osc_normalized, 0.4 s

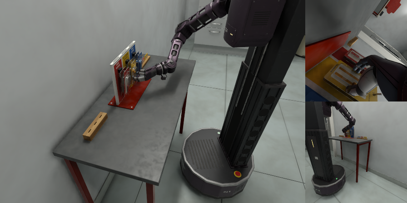R 562 -79 896, 93 -35 -12, 35 94 1, 42, tips 13 10 104, 20 65 105, 6 65 105, -8 35 47, -18 35 43. Base. Camera 534 864 1459, -5 -78 -62, -100 7 -1

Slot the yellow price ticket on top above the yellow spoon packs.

[-0.039, 0.015, 0.001, 0.000, 0.000, 0.000, -0.23, -0.002, -0.009, 0.001, 0.000, 0.024, 0.000, 0.001, 0.024, 0.000, 0.001, -0.005, 0.031, -0.002, -0.008, 0.025, 0.000, 0.000, 0.000]
